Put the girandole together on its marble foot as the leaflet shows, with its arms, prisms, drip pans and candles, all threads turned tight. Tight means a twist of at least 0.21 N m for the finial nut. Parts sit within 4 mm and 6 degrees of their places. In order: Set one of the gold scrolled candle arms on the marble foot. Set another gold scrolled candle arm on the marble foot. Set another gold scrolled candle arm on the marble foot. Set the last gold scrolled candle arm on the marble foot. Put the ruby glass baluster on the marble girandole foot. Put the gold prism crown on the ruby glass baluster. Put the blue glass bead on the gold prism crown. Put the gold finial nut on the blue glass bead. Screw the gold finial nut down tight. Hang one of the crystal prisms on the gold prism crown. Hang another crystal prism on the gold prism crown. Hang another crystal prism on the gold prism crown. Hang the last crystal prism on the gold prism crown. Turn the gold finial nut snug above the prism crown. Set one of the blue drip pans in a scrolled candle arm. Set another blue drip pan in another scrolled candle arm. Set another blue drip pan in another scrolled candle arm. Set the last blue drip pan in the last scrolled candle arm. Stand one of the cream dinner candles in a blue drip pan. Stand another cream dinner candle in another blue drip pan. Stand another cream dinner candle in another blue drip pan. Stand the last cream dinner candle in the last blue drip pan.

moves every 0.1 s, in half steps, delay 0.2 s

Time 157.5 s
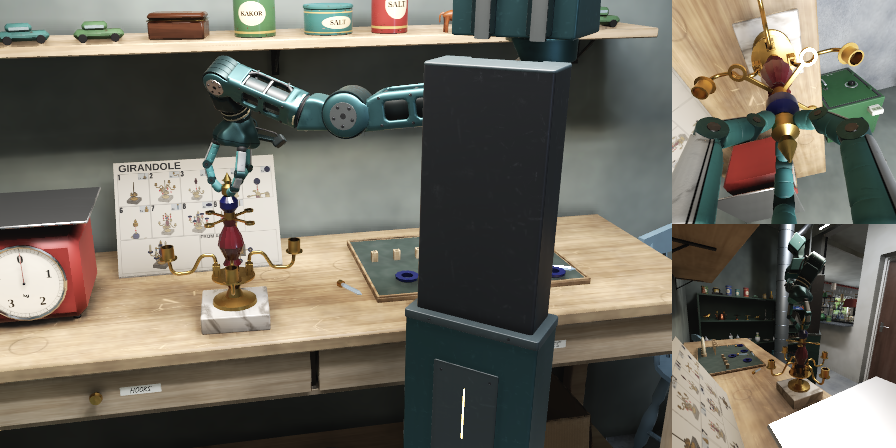C520 R443613624479598493439481423022t500481651i517510651m484510651e507566596

R500500500497408499500t500499500i501501500m499501500
R498500501500386500500t500499500i502501500m499501500
R497500502500380500500t500498500i503502500m498501500
R497500502500380500500t500498499i502501500
R497500502500380500500t500499499
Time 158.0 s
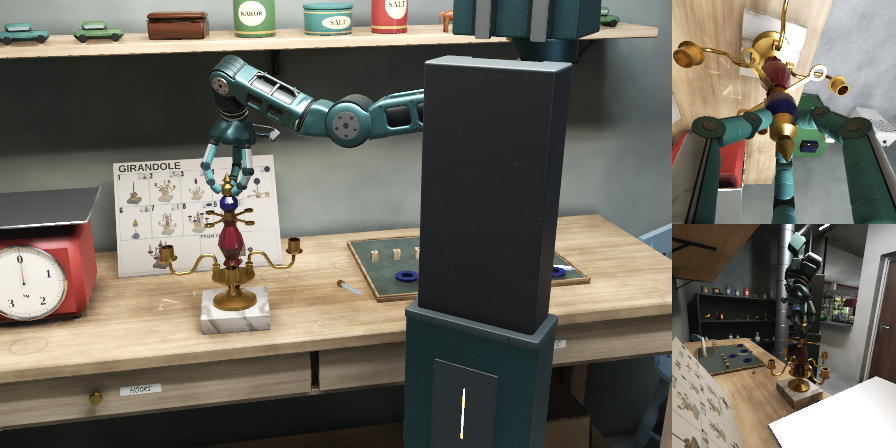C520 R443613623489598481498480402027t500477652i519511651m481511652e509573598

R497500499498380501500t500499500i501501500m498501500
R497498502499388503500t500500501i499500501m501500501
R498500501501430502500t500502501i498499501m503499501
Rt500503501i497498501
Rt500504500i496498500m503498500
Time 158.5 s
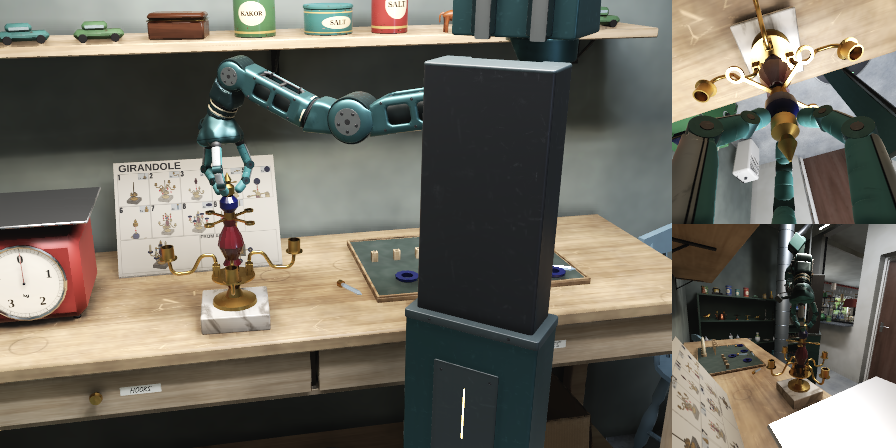C520 R442613624511597480583480449031t500476652i521512652m480512652e510572603

R502500499500506500500t500502499i496498498m504498498
R503500501500546500500t500508496i488493494m512493494
R506500501500592500500t500511495i485491492m515491492
R506500501500616500500t500513494i483490491m517490490
R504498499500620500500t500516492i480488488m521488487
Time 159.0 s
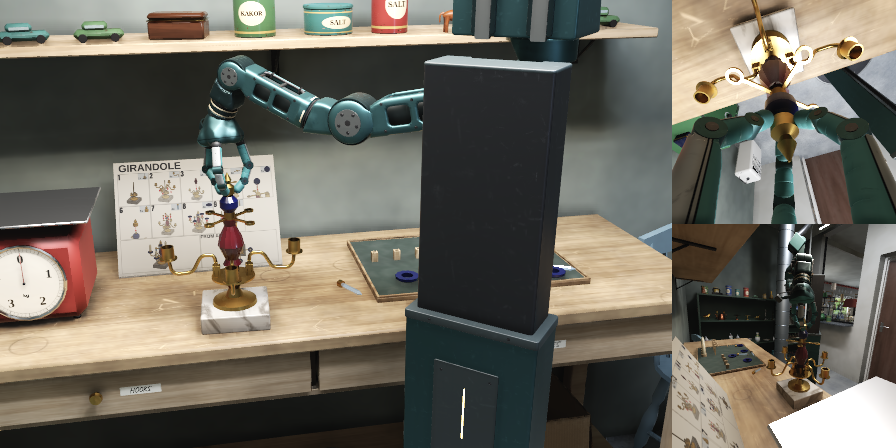C520 R443613623505597478566480427022t500480651i517510652m484509652e510574602

R504498499500622500500t500516492i479488487m522487486
R506498498500622500500m521488487
R505498497502622499500
R505498497502612499500t500516492
R505498497500572500500m522487486
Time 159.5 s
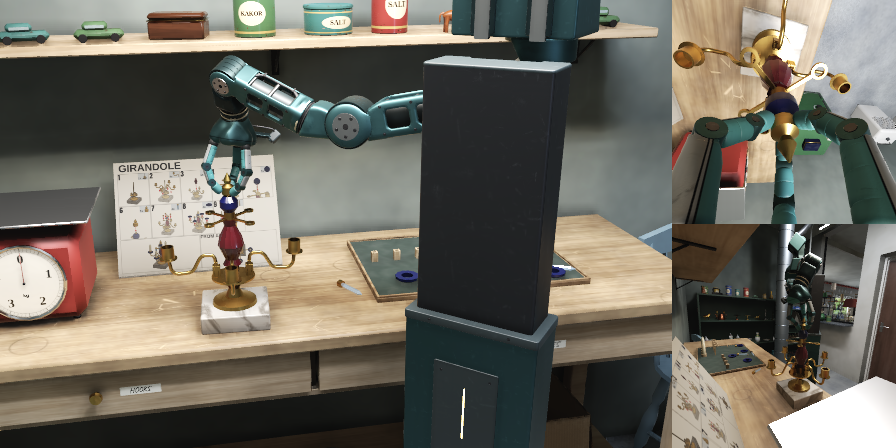C520 R443613624482597486464480409021t500481651i516509651m484509651e508570597

R503498498500528500500
hold
hold
R502498499500496500500t500512494i484490491m517490490
R502498499498486501500t500504498i494497497m506496497
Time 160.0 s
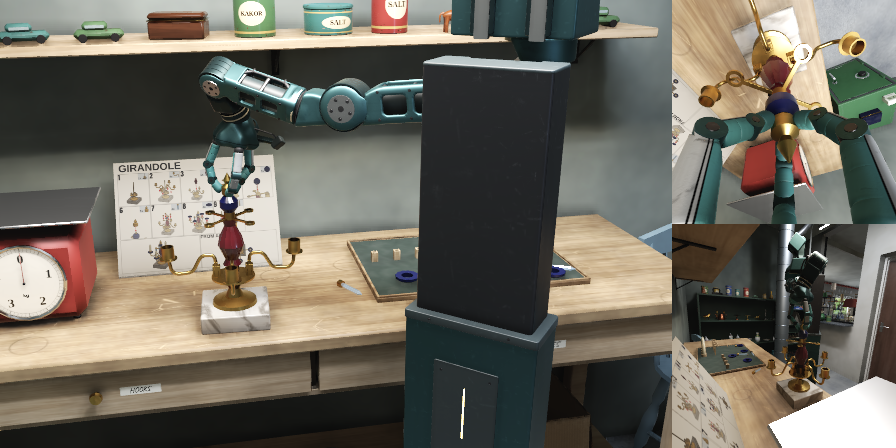C520 R443613624479598493437481425021t500481651i516509651m484509651e507564596

R502498499498448501500t500499500i501500500m499500500
R500498500498408501500t500499500
R498498501500384500500t500499500i501501500m499501500
R497498502500378500500t500498500i502501500m499501500
R497500502499378503500t500498500i502501500m498501500
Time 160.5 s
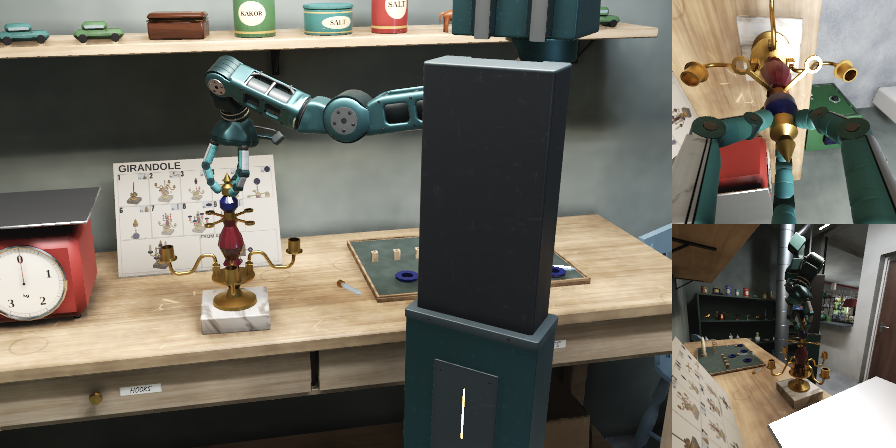C520 R443613623487598482486480403025t500478652i518510652m482510652e508572598

R496502501499378503500t500499499i502501500m498501499
R496502501500380500500t500499500i502501500m498501500
R497498502500388500500t500501501i499499501m502499501
R498498501499430503500t500502501i497498501
Rt500503501m504498501
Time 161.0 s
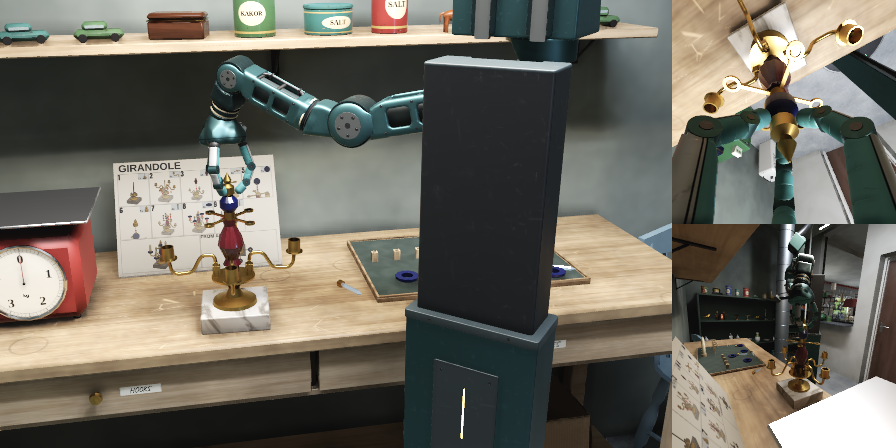C520 R443613623508597479574480435030t500476651i520512652m480512652e510573602

Rt500504501i497498500m503498500
R501500502500506500500t500504498i493496496m507496496
R503500501500546500500t500508496i487492493m513493493
R504500502500592500500t500506496i490494494m510494494
R504498502500616500500i492495496m509495496
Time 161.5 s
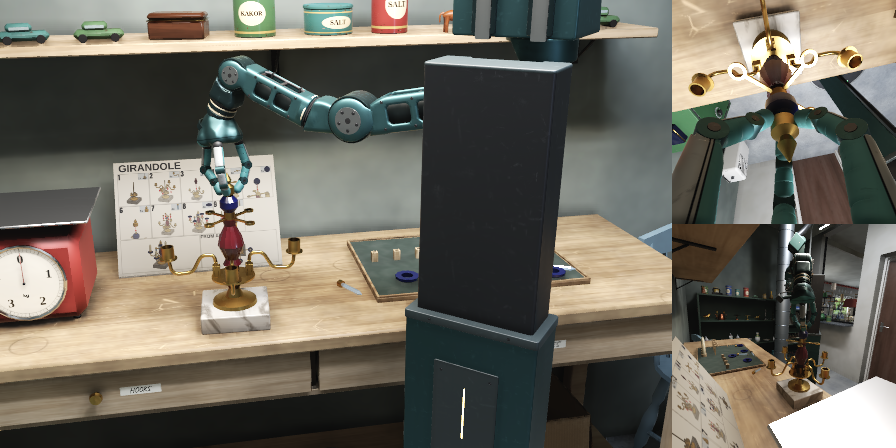C520 R443613624511597480583480448023t500479652i517510652m483510653e510572603

R504498499502620499500t500508496i487493493m513492493
R504498499502622499500t500513494i482489490m519489489
R503498498500622500500t500516492i478487487m522487486
R505498497500620500500t500516492i478487486
R505496497500612500500t500512494i483490490m517490490
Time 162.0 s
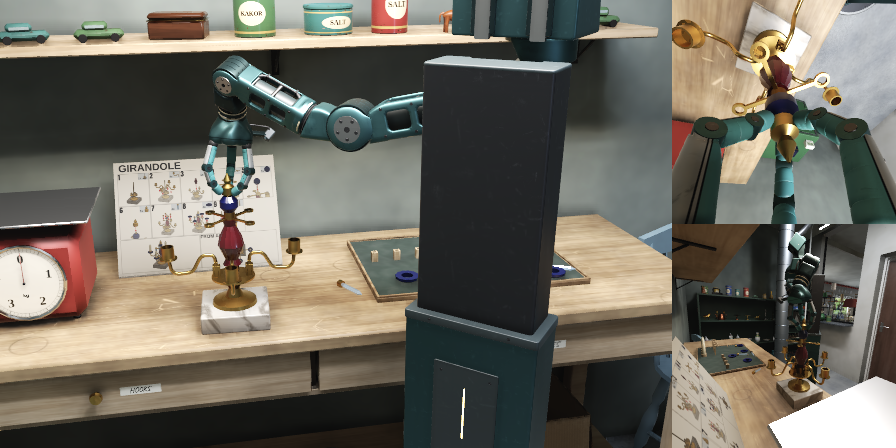C520 R443613624488597481496480402021t500480651i516509652m484509652e509575599

R503496498502570499500t500504498i494497497m506496497
R502498499502516499500t500499500i501500500m499500500
R502498499500454500500t500499500i501501500m499501500
R501498502497408499500t500498500i501501500m499501500
R498500504497386499500t500498500i502501500m498501500
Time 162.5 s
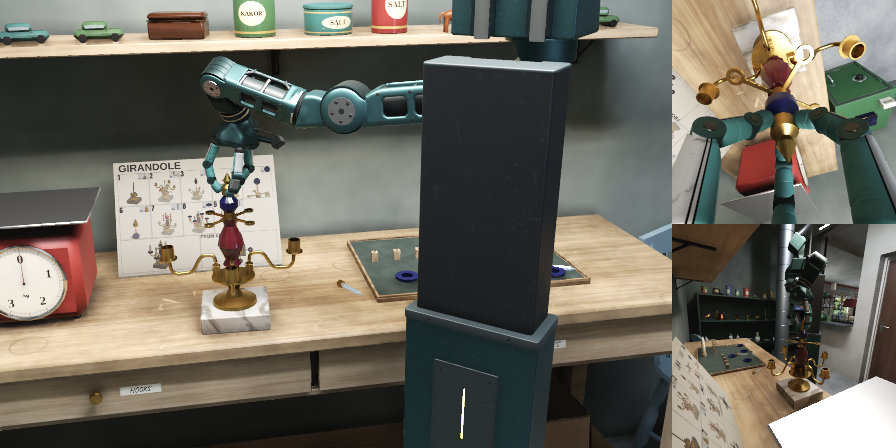C520 R443613623480598490449481416025t500478651i518510652m482510652e507568596

R495500503500380500500t500497500i502501500m498501500
R497500502501380502500i502501500
R498500501500378500500i503502500m497502500
R497500499500380500500t500499501
R498498501499388503500t500500501i498499501m503498500
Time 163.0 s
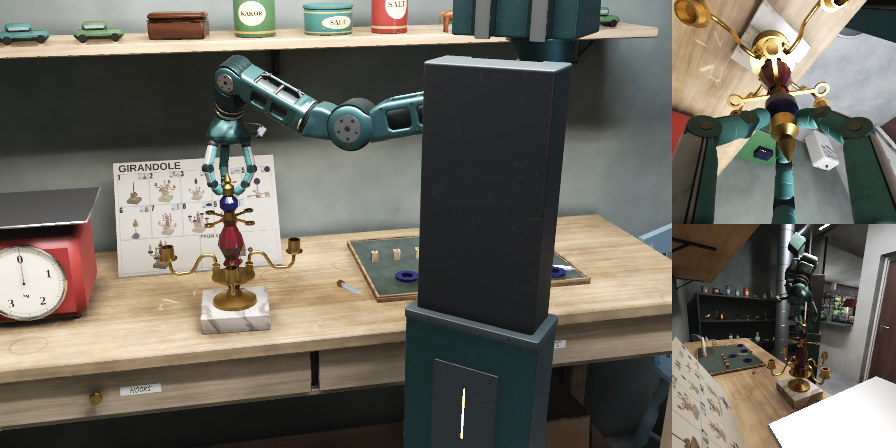C520 R443613624498597478540480410030t500475651i520511652m480511652e510575600

R498500501499430503500t500503501
Rt500504500i496498500
Rt500505500i496498500m503498500
R502500499500506500500t500502499i496498498m504498498
R503500501500546500500t500507497i488493494m512493494
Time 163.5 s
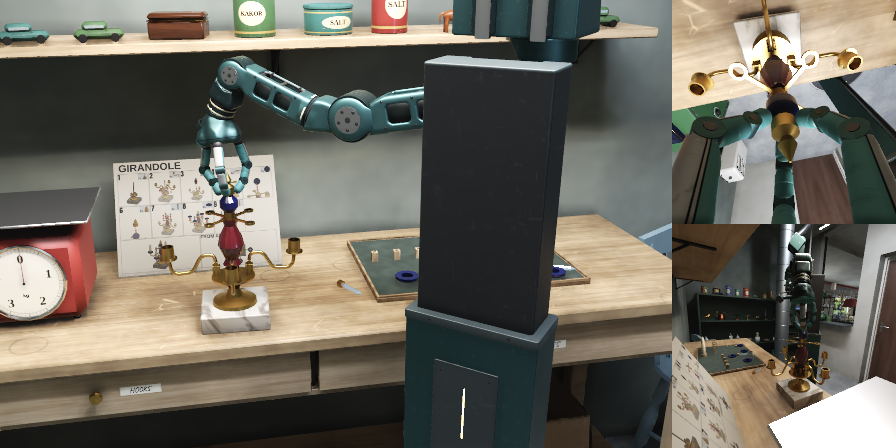C520 R442613624511597481586481452026t500479652i519511653m482511653e510571603

R503500501500592500500t500512494i482490490m517490490
R504500502500616500500t500514493i482489489m519489489
R504498499502622499500t500515493i481489489m520488488
R504498499502622499500t500515492i480488488m521488487
R504498499500620500500t500516492m521487487
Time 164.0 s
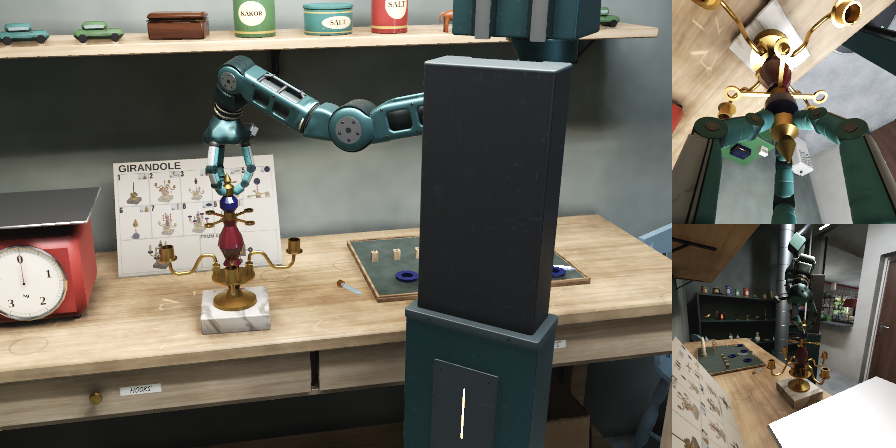C520 R443613623497597477539480410021t500480651i516509651m484509652e510575601

R503498498500620500500i479488487
R503498498500612500500m522487486
R503498498502572499500t500516492i479487487
hold
hold
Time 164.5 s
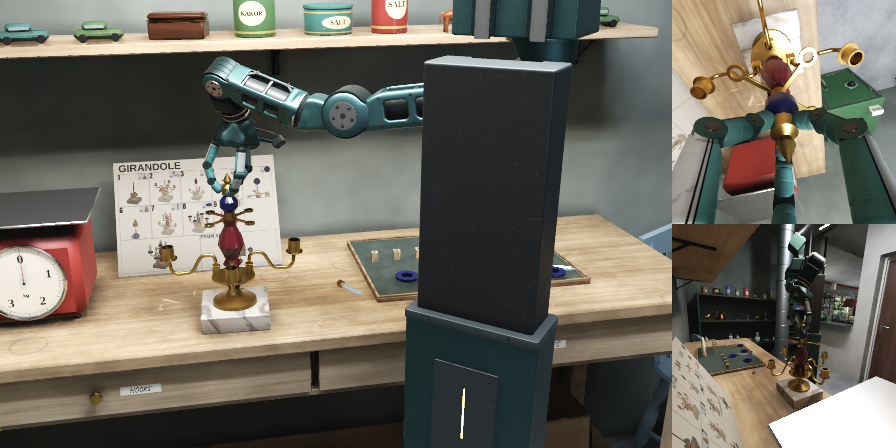C520 R443614623479598493439481423021t500480651i516509651m484509652e507565596

R503496501498500501500
hold
hold
R503498501500498500500t500512494i484490491m516490490
R503498501500488500500t500504498i494497497m506496497
R501498502498450501500t500499500i501500500m499500500
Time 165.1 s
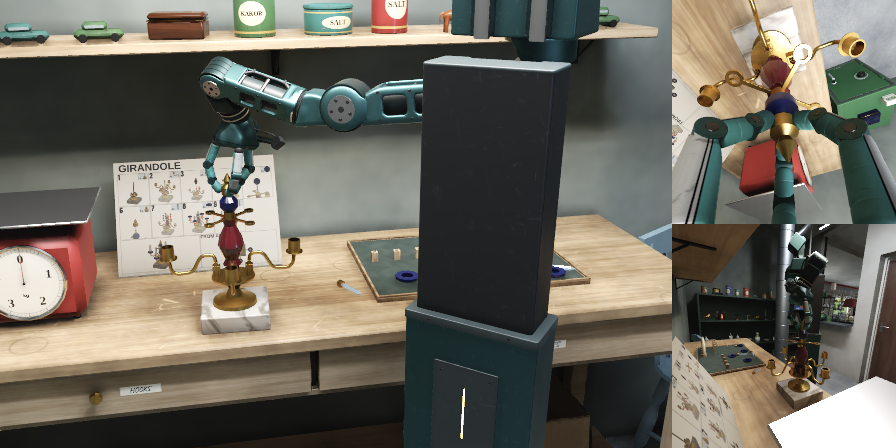C520 R443614623479598493437481424021t500480651i516509651m484509652e507565596

R501498502498408501500t500499500
R499498503500386500500t500499500i501501500m499501500
R498500504500380500500t500498500i502501500m498501500
R497500502500378500500t500498500i502501500m498501500
R496502501500380500500
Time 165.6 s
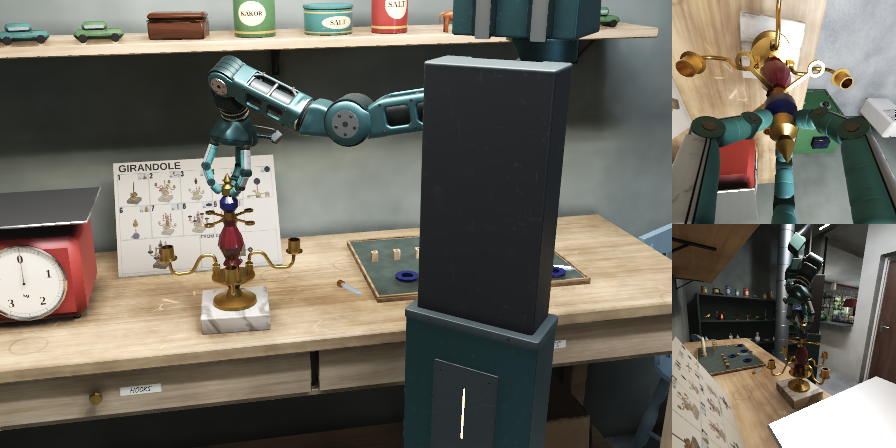C520 R443613624489598481498481402026t500477652i518510652m482510652e509574599

R496500501498380501500t500500499i502501500m498501500
R498498501499388503500t500501501i499499501m502499500
R500498500499430503500t500502501i497498500m504498500
Rt500502501i496498500
R500500500t500504500
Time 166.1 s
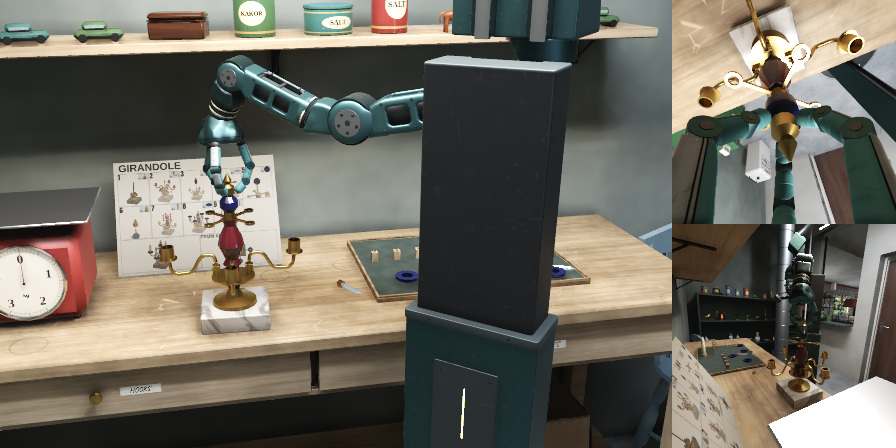C520 R443613623511597480583480449029t500477652i520511652m481511652e510572603

R500500500500506500500t500505498i493496497m507496497
R503500501500546500500t500511495i485491492m515491492
R504500502500592500500t500513493i480489488m519489488
R504500499500618500500i482490490m518490490
R504498499502622499500m518490489
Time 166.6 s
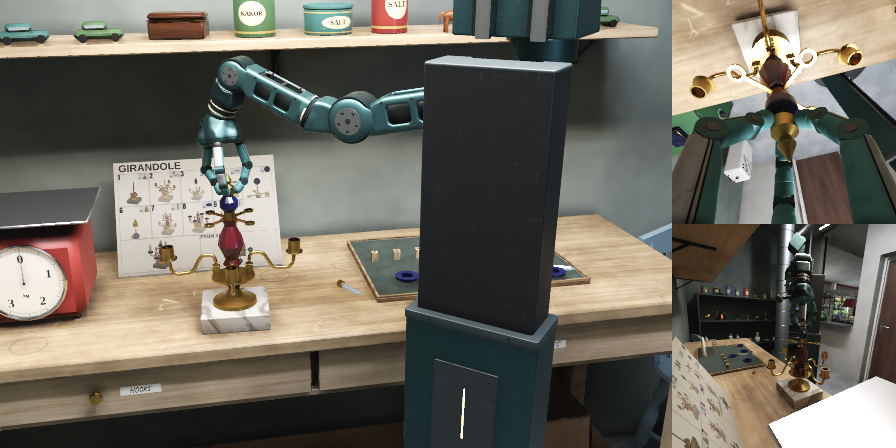C520 R443613623507597478573480435022t500480651i517510652m483510652e511575602

R504498499502620499500t500514493i480489488m520489488
R503498498500620500500t500515493i479488487m521488487
R505498497500620500500
R503498498500614500500t500512495i484491491m516490491
R503498498502570499500t500504498i494497497m506497497
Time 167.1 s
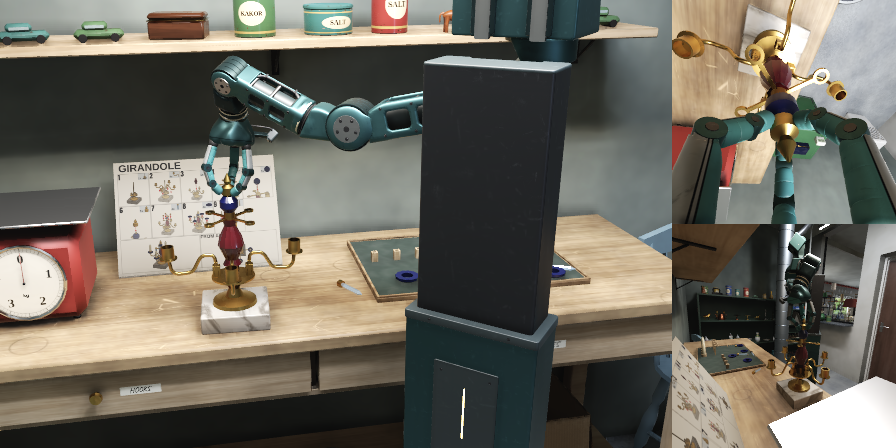C520 R443614623486597482486480403021t500481651i516509652m484509652e509573598

R502498499500516500500t500499500i501500500m499500500
R500498500499454498500t500499500
R499500503497408499500t500499500i501501500m499501500
R499500503500386500500t500498500i502501500m498501500
R497500502500380500500t500498500i502501500m497501500
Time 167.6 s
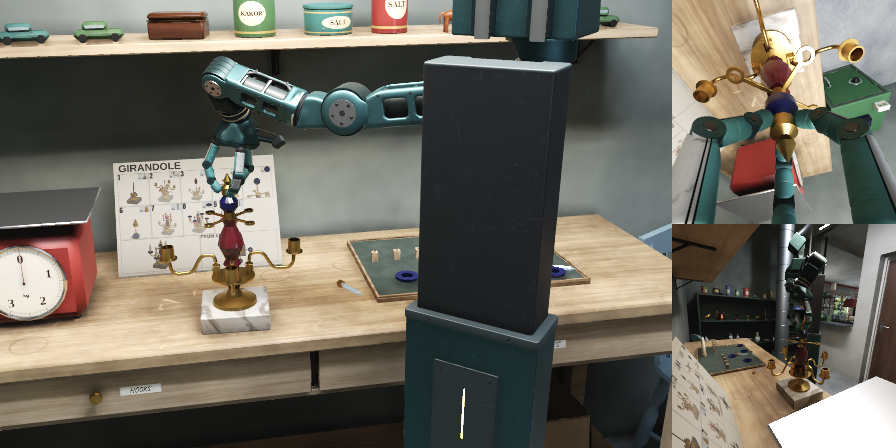C520 R443613623482598487457481412025t500478652i518510652m482510652e508570597

R496500501500380500500t500498500
R497500502498380501500i503501500m498501500
R498500501498380501500m498501500
R498498501501388502500t500501501i498499501m502499501
R498498501501430502500t500503501m504498501
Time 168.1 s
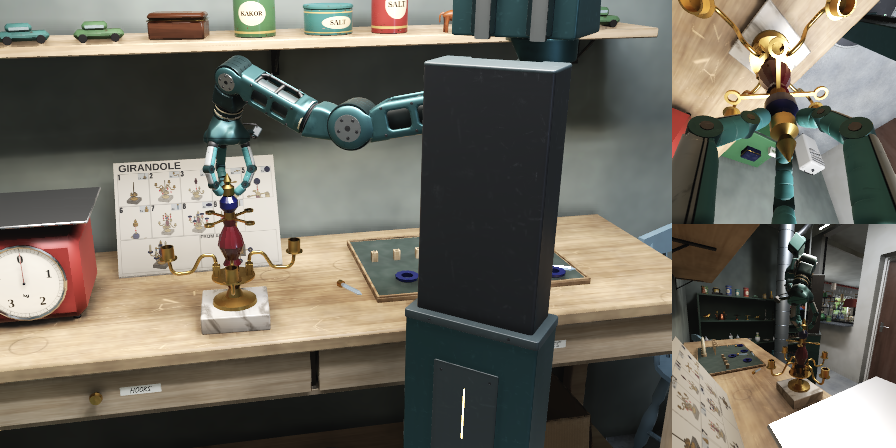C520 R443614623501597477549480416031t500476652i520512652m480512652e510574601

Rt500504500i496498500m504498500
R500500500i499499499m502499499
R502502499500506500500t500505498i492495496m508496496
R503500501500546500500t500509496i485492493m514492493
R503500501500592500500t500511495i484491492m516491492
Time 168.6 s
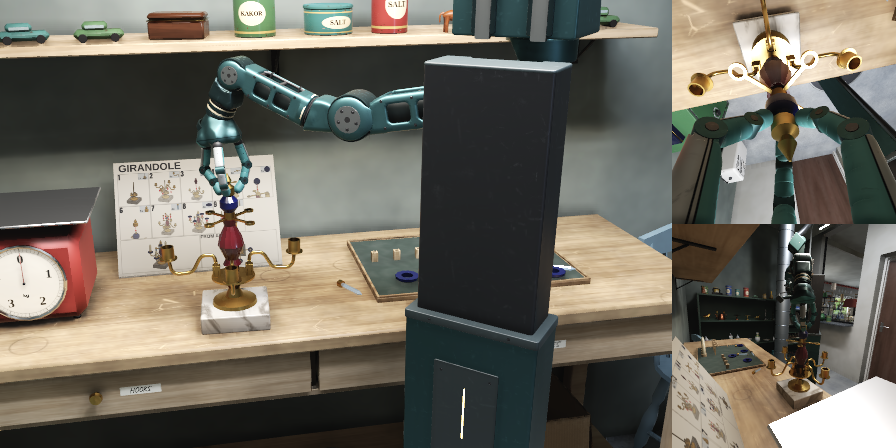C520 R442613624512597481585480452026t500479652i519511653m482510653e510571603

R503500501500616500500t500512495i485491492m516491492
R504498499500622500500t500513494i483490491m517490490
R504498499502622499500t500514493i481489489m519489489
R503498498502620499500t500516492i480488488m520488487
R503498498500620500500t500515493i481489489m520488488
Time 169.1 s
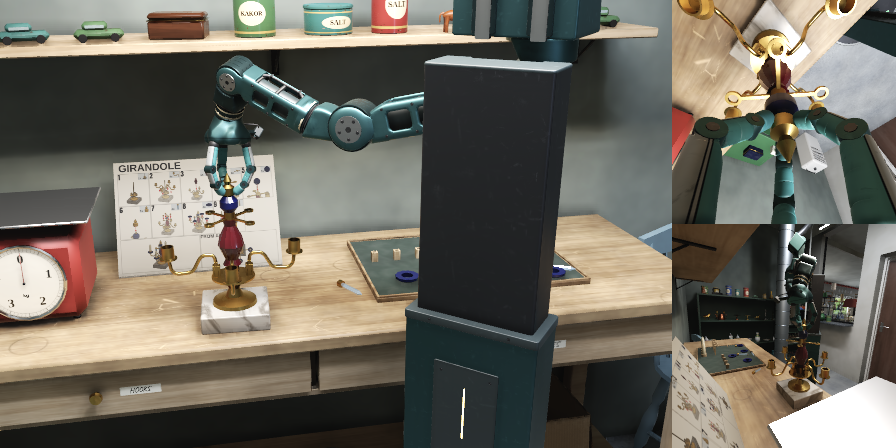C520 R443614623495597478528480406021t500480651i516509652m484509652e510575600

R503498498500612500500m519488488
R503498498502572499500
R503498498502528499500
hold
R503498501
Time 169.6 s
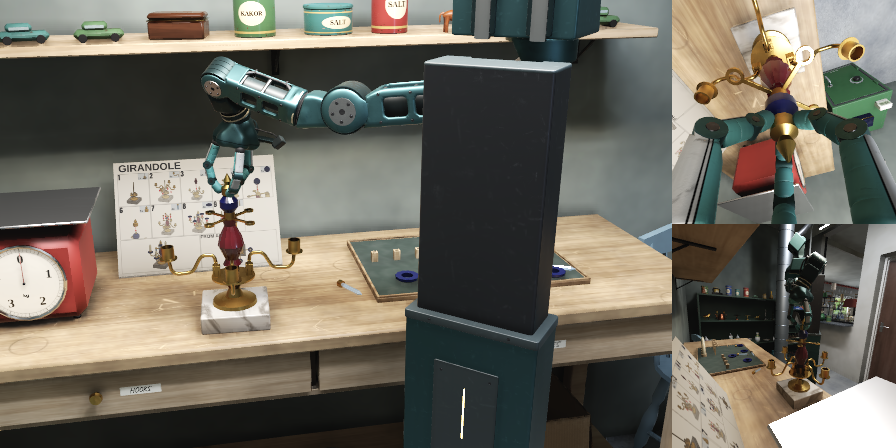C520 R443614623479598493438481424021t500480651i516509652m484509652e507565596

hold
hold
R503498501498498501500t500511495i486491492m514491492
R503498501498488501500t500504499i495497498m505497498
R500498500498450501500t500499500i501500500m499500500
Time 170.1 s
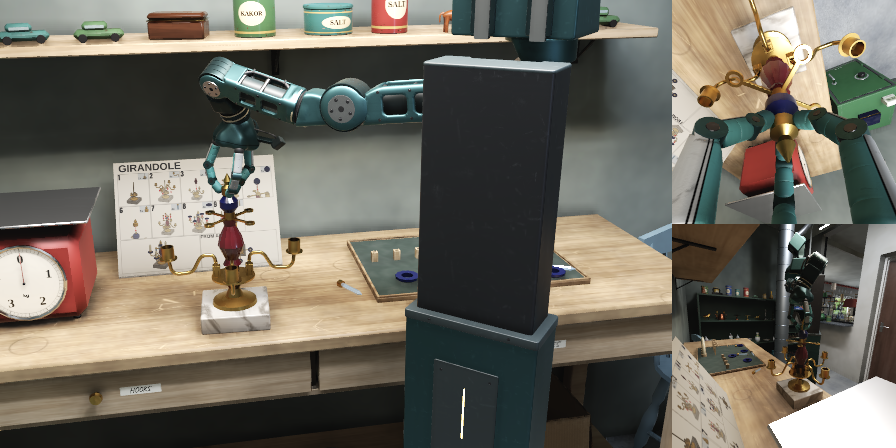C520 R443614623480598493437481424021t500480651i516509652m484509652e507564596

R498500501500408500500t500499500
R499500503500386500500t500499500i501501500m499501500
R498500504500380500500t500498500i502501500m498501500
R497500502500380500500t500498499i503502499m497501499
R496500501500380500500t500498499i502501500m498501499
